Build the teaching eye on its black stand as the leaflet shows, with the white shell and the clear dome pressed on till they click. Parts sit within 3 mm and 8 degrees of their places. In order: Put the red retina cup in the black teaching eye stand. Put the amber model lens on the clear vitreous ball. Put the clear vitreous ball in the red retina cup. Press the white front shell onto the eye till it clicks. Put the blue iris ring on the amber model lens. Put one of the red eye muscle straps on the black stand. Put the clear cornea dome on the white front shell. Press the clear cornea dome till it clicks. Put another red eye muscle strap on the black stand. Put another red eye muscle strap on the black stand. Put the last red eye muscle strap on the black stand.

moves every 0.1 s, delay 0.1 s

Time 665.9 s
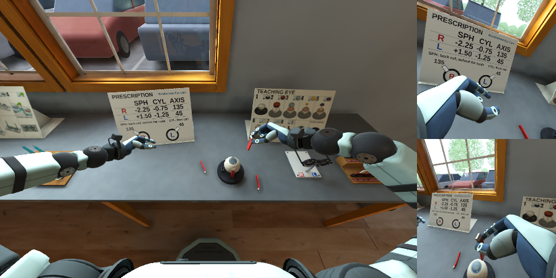C548 R544593333422563500500499600004t513528604i513550606m506538554r492535548e627572257 L443613345586547522537475410011t513478605i512443605m505464562r492466555e385543261 E500549

R507554498499502499500 L494502494503487512500
R506555498499502499500 L494507493503486513500
R505553499499502499500t502507498i501492497e498516501 L493511493502486513500
R500546503 L495516494502487513500
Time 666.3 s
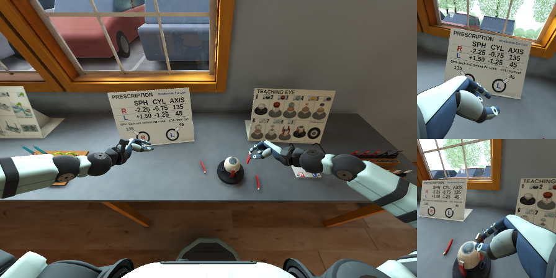C548 R547616333423564501503501600004t513528604i513550606m506538554r492535548e628576253 L439615343570560539557487419011t513478605i512443605m505464562r492466555e388538261 E500549

R494536506500501500500 L497517496503488512500
R494519505 L498512497502492507500
R497506501
hold
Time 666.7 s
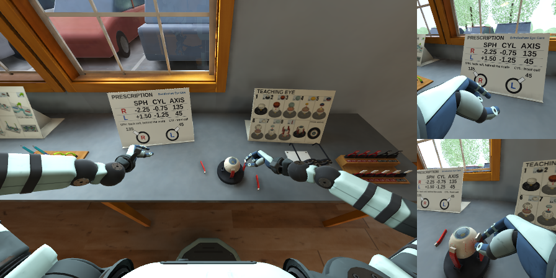C548 R546632334424564502504502600004t514527604i513550605m506538554r492535548e626582256 L437621341552568551571499429011t513478605i512443605m505464562r492466555e393536269 E500549

hold
hold
hold
R499500501t500507498i501493498 L499500501
